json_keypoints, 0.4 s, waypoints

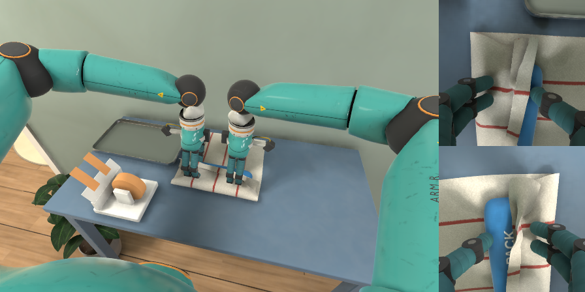R 502 -55 43, -3 1 -100, -100 0 3, 41, tips 0 -30 146, 12 28 147, -12 29 146. L 498 61 42, -3 -1 -100, 100 0 -3, 41, tips 0 30 145, 12 -28 147, -12 -29 147. Base. Camera 87 -108 539, 70 17 -69, 24 -97 0
{"right": {"points": [505.1, -56.2, 163.1, 532.5, -55.5, 42.3, 471.2, -55.3, 44.0], "thumb": [0.0, -29.9, 146.0], "index": [11.5, 28.3, 147.0], "middle": [-11.5, 28.8, 146.3]}, "left": {"points": [501.4, 62.4, 161.7, 528.2, 61.2, 40.8, 467.2, 61.3, 42.7], "thumb": [0.0, 29.6, 145.3], "index": [11.5, -28.5, 146.8], "middle": [-11.5, -28.5, 146.7]}, "base": [0.0, 0.0, 0.000]}

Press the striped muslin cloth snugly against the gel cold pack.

{"right": {"points": [532.8, -56.2, 161.4, 560.2, -55.5, 40.6, 498.8, -55.2, 42.3], "thumb": [0.0, -30.1, 146.0], "index": [11.5, 28.4, 146.9], "middle": [-11.5, 28.5, 146.5]}, "left": {"points": [528.3, 62.6, 160.8, 555.2, 61.3, 39.9, 493.9, 61.4, 41.9], "thumb": [0.0, 29.3, 145.4], "index": [11.5, -29.2, 146.4], "middle": [-11.5, -28.7, 146.6]}, "base": [-0.2, 0.1, 0.000]}
